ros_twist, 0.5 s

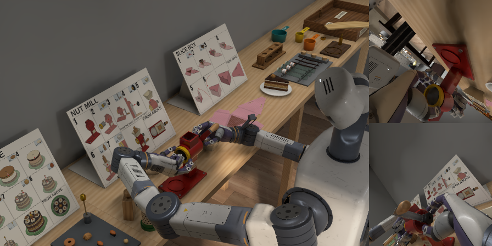R 587 -194 974, 1 100 0, 94 -1 35, 34, tips 15 22 124, 24 71 126, 6 71 125, -10 40 66, -21 39 60. L 589 -67 975, -1 -100 -1, 90 -1 43, 54, tips 15 -12 124, 24 -81 125, 6 -82 126, -10 -43 56, -22 -42 51. Base. Camera -162 987 1956, 48 -69 -55, -82 -58 1

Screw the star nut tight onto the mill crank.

right_twist: {linear: {x: -0.001, y: 0.000, z: 0.002}, angular: {x: -0.01, y: 0.01, z: 0.00}}
right_gripper: {position: 0.009}
right_thumb: {thumb_x: 0.002, thumb_y: 0.026, thumb_z: -0.006}
right_index: {index_x: -0.002, index_y: -0.017, index_z: -0.004}
right_middle: {middle_x: 0.000, middle_y: -0.014, middle_z: -0.004}
right_ring: {ring_x: 0.000, ring_y: 0.002, ring_z: -0.004}
right_little: {little_x: 0.000, little_y: 0.000, little_z: 0.000}
left_twist: {linear: {x: 0.000, y: 0.000, z: 0.000}, angular: {x: 0.00, y: 0.00, z: -0.01}}
left_gripper: {position: 0.039}
left_thumb: {thumb_x: 0.000, thumb_y: 0.000, thumb_z: 0.000}
left_index: {index_x: 0.000, index_y: 0.000, index_z: 0.000}
left_middle: {middle_x: 0.000, middle_y: 0.000, middle_z: 0.000}
left_ring: {ring_x: 0.000, ring_y: 0.000, ring_z: 0.000}
left_little: {little_x: 0.000, little_y: 0.000, little_z: 0.000}
cmd_vel: {linear: {x: 0.000, y: 0.000}, angular: {z: 0.000}}
